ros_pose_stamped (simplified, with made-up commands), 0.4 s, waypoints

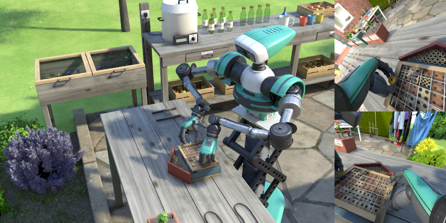R 423 -91 97, 21 46 -86, 95 -30 8, 51, tips 15 14 124, 24 80 125, 6 80 125, -10 40 66, -21 39 60. L 483 103 100, 0 -1 -100, -87 -50 1, 23, tips 15 -25 124, 24 -63 126, 7 -63 126, -10 -40 66, -21 -39 60. Base. Camera 1414 1174 1263, -48 -71 -52, -82 57 -4
right_pose: {position: {x: 0.4234, y: -0.0907, z: 0.0972}, orientation: {x: -0.772, y: -0.580, z: -0.231, w: 0.123}}
right_gripper: {position: 0.0515}
right_thumb: {thumb_x: 0.0152, thumb_y: 0.0137, thumb_z: 0.1244}
right_index: {index_x: 0.0236, index_y: 0.0799, index_z: 0.1251}
right_middle: {middle_x: 0.0064, middle_y: 0.0804, middle_z: 0.1248}
right_ring: {ring_x: -0.0097, ring_y: 0.0401, ring_z: 0.0661}
right_little: {little_x: -0.0213, little_y: 0.0394, little_z: 0.0596}
left_pose: {position: {x: 0.4833, y: 0.1027, z: 0.1003}, orientation: {x: 0.866, y: -0.500, z: 0.000, w: 0.004}}
left_gripper: {position: 0.0230}
left_thumb: {thumb_x: 0.0149, thumb_y: -0.0253, thumb_z: 0.1242}
left_index: {index_x: 0.0237, index_y: -0.0634, index_z: 0.1257}
left_middle: {middle_x: 0.0066, middle_y: -0.0633, middle_z: 0.1259}
left_ring: {ring_x: -0.0099, ring_y: -0.0402, ring_z: 0.0661}
left_little: {little_x: -0.0214, little_y: -0.0391, little_z: 0.0596}
base: {forward: 0.0000, left: 0.0000, turn_left: 0.000}

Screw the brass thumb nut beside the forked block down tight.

right_pose: {position: {x: 0.4242, y: -0.0910, z: 0.0908}, orientation: {x: -0.772, y: -0.580, z: -0.231, w: 0.118}}
right_gripper: {position: 0.0533}
right_thumb: {thumb_x: 0.0095, thumb_y: 0.0124, thumb_z: 0.1248}
right_index: {index_x: 0.0235, index_y: 0.0796, index_z: 0.1256}
right_middle: {middle_x: 0.0063, middle_y: 0.0804, middle_z: 0.1256}
right_ring: {ring_x: -0.0098, ring_y: 0.0409, ring_z: 0.0658}
right_little: {little_x: -0.0210, little_y: 0.0393, little_z: 0.0602}
left_pose: {position: {x: 0.4840, y: 0.1025, z: 0.0997}, orientation: {x: 0.803, y: -0.596, z: -0.001, w: 0.004}}
left_gripper: {position: 0.0067}
left_thumb: {thumb_x: 0.0159, thumb_y: -0.0357, thumb_z: 0.1225}
left_index: {index_x: 0.0236, index_y: -0.0609, index_z: 0.1255}
left_middle: {middle_x: 0.0065, middle_y: -0.0594, middle_z: 0.1256}
left_ring: {ring_x: -0.0099, ring_y: -0.0402, ring_z: 0.0631}
left_little: {little_x: -0.0204, little_y: -0.0391, little_z: 0.0566}
base: {forward: 0.0000, left: 0.0003, turn_left: 0.001}
